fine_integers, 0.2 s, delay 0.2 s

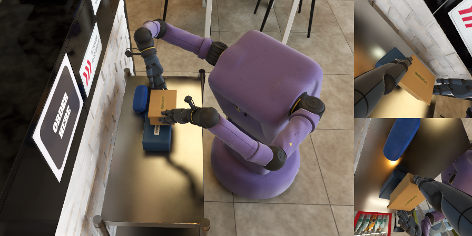R 614 -228 989, 66 73 -15, -47 25 -85, 27, tips 52 88 64, 26 130 84, 7 130 84. L 605 -94 974, -54 -82 -20, -68 28 68, 25, tips 52 -88 63, 26 -129 85, 7 -129 85. Camera 1171 526 1898, -43 -47 -77, -73 68 -1
61351,-22837,98890,-13854,10297,-1416,2679,5161,8774,6389,2632,13012,8418,718,13014,8415,60528,-9393,97422,13652,-11370,1549,2545,5155,-8814,6313,2632,-12920,8490,718,-12919,8490

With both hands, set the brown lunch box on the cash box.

67522,-19647,98064,-13350,10376,-1860,1061,5163,8820,6415,2632,12055,9401,718,12057,9399,65629,-6905,96377,13074,-11600,1207,1001,5065,-8797,6301,2632,-11868,9533,718,-11868,9533
